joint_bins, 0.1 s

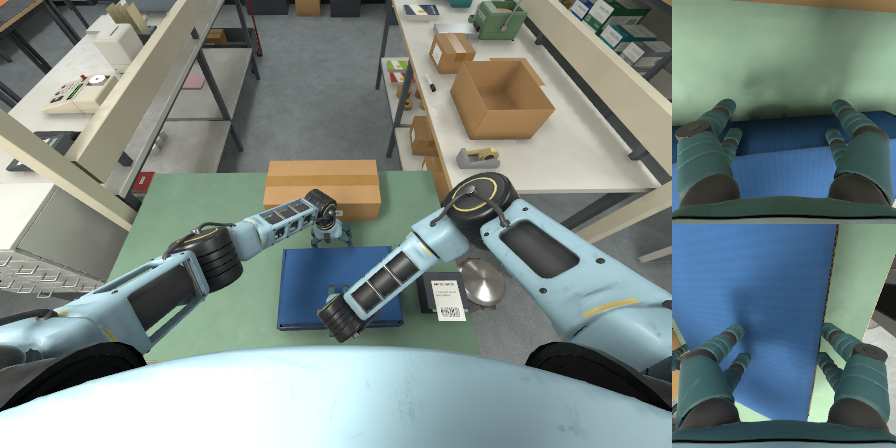R joints 68 2 -134 106 -142 67 129, 253 -9 99, 25 0 -97, -97 -2 -25, 77, tips 18 -48 131, 19 45 132, -19 45 131, -19 -48 131. L joints 45 1 -76 41 -124 60 -48, 478 11 55, 0 -14 -99, 2 -99 14, 100, tips 19 58 131, 19 -58 131, -19 -58 131, -19 58 131. Torso joints 920. Base. Head 0 60. Camera 121 0 803, 50 0 -87, 0 -100 0

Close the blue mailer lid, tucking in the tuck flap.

129 128 128 128 132 125 126 182 128 128 128 128 129 127 128 129 128 128 128 128 128 128 128 129 128 128 128 227 128 128 128 128 128 128 128 128 128 128 128 128 128 128 128 128 128 128
